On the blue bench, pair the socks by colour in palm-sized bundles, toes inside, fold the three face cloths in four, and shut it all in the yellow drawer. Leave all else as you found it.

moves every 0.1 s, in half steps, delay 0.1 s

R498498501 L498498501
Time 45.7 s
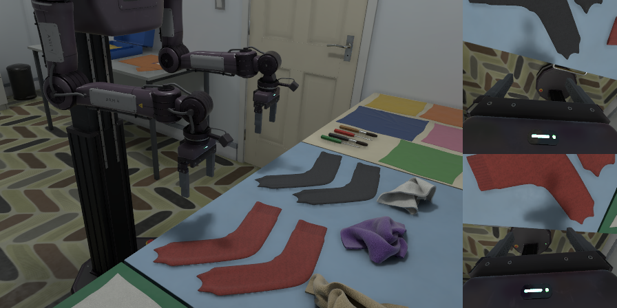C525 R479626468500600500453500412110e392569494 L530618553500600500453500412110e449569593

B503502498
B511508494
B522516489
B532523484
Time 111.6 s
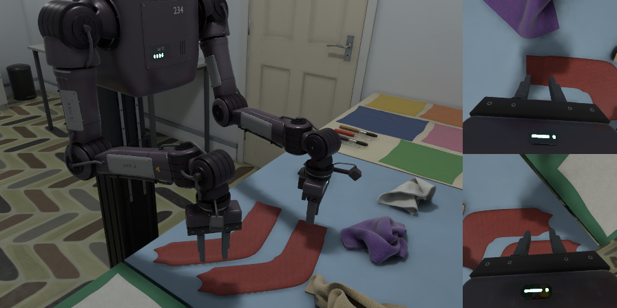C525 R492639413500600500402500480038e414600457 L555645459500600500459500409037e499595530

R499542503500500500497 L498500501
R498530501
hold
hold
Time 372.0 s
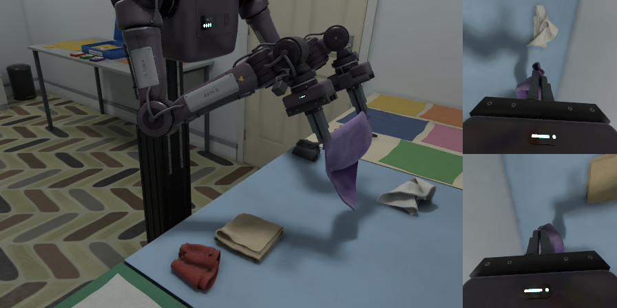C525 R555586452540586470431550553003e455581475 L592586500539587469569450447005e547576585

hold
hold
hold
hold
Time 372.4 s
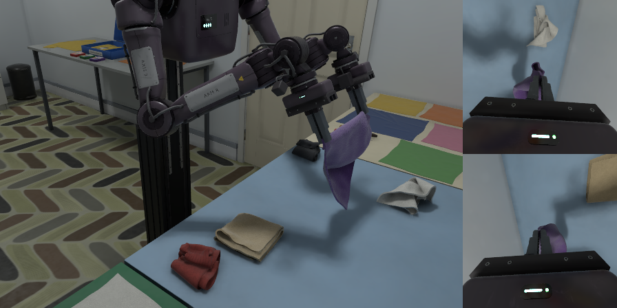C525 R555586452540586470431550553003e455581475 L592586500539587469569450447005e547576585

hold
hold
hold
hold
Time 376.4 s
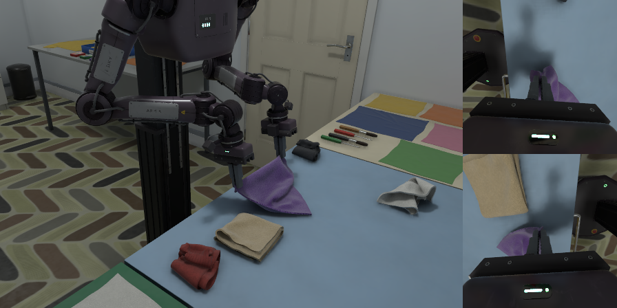C525 R506639489515598489422519560003e410580493 L544639538514598489578482440005e486581607

L501500502
hold
R497498502
hold
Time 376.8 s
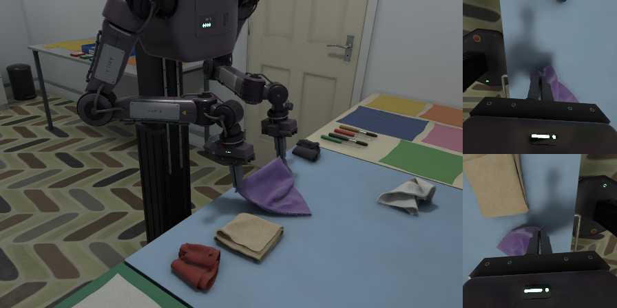C525 R506639489514598489422518560003e411580493 L544639537514598489578482440005e486581607

R499504498502500503500 L500504500502500503500
R503516493505498507500 L503514498505500507500
R507530488506496508500 L508522497506500508500
R505538487505496511500 L508528494507500510500
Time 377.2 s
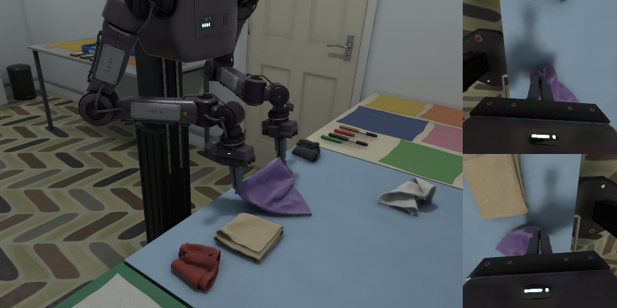C525 R507641488512599491421515560003e412581496 L544641537512599491578485440005e489582606

R504546485506494513500 L509536492510500510500
R505556479510490515500 L510542490512500514500
R505552482510490515512 L508536494511500512514
R502526492506494508500 L504518499506500505500
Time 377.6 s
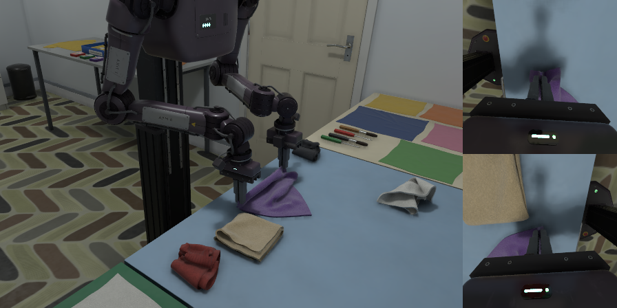C525 R508652484503600498417504556003e421584506 L546649535503600497579496439005e494585599

hold
hold
L499500503500500500500
hold
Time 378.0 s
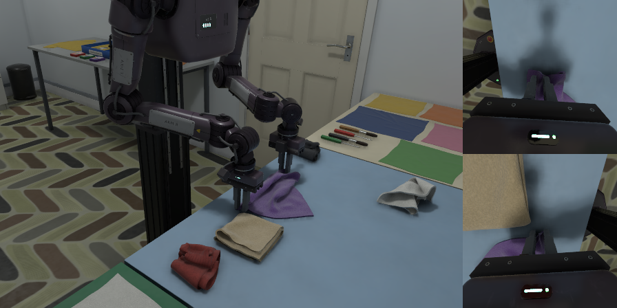C525 R508655483500600501416499554015e424585507 L547651534500600500579500439019e496585597

R502498499499500498516 L500498500500500500518
R500498500 L498496501
R498488501500496500506 L498486501500502500507
R497466502500490500500 L499466498500506500500
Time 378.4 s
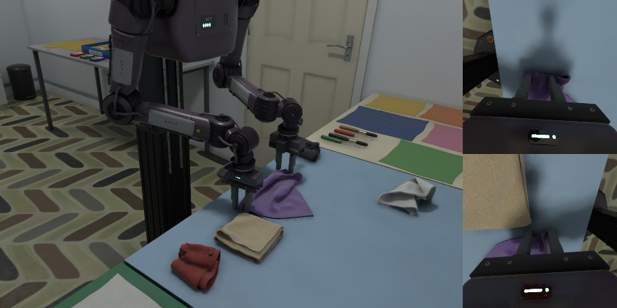C525 R509655483500600500416500554031e424585507 L547651534500600500579500439037e496585597

R499452503500486500504 L501452497500508500504
R499448503500484500500 L501450497500508500500e570494542
R498454501500482500500 L502458496500510500500e546494529
R497472502500476500500 L500472493500512500500
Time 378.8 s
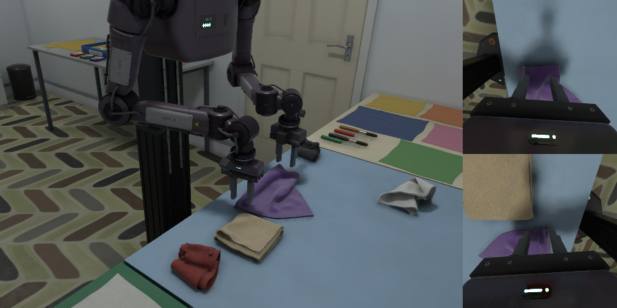C525 R509646483500600500411500545040e422584504 L547642534501600500576500435044e510585606

R497486502500472500500 L501484487498512501500
R497490502500472500500 L504490481501514502500
R495492503500470500500 L505490475500514500500
R496494505500470500500 L508490473500514500500
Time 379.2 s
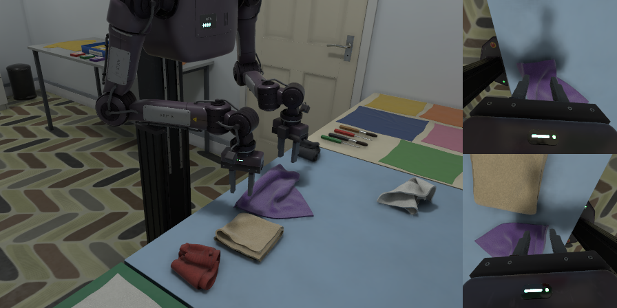C525 R508641484500600500404500527040e420584503 L548638531500600500569500428044e516585606

R497494507500472500503 L507492468500514500500
R496494505500472500500 L506492467500512500500
R496494505500470500500 L507492464498512501500
R497496507500470500500 L508494463498514501500
